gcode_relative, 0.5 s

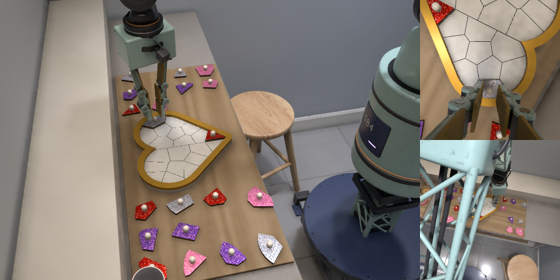R 738 -115 73, 1 0 -100, 95 30 1, 24. Base. Camera 772 752 783, -15 -70 -70, -98 22 -1

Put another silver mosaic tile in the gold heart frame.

G91 G1 X-36.8 Y86.3 Z10.0 A0.0 B0.1 C-1.5 S23.8
